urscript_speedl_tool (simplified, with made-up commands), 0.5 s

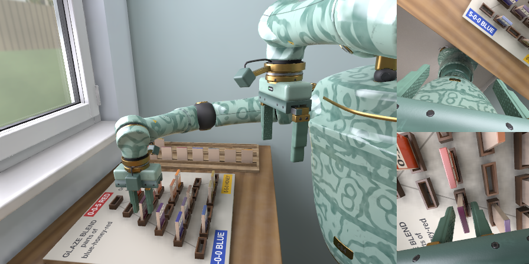R -164 413 646, 2 100 2, 99 -2 -16, 28. L 149 191 503, 0 100 0, -20 0 98, 110. Base. Camera 466, -1 31 95, 100 4 0

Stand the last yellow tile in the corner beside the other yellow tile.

right: speedl(in_tool([0.076, -0.012, -0.118, 0.03, 0.09, -0.27]), a=5)
right: rq_move(189)
left: speedl(in_tool([0.000, 0.000, 0.000, 0.00, 0.00, 0.00]), a=5)
left: rq_move(0)
set_base([0.000, 0.000, 0.000])
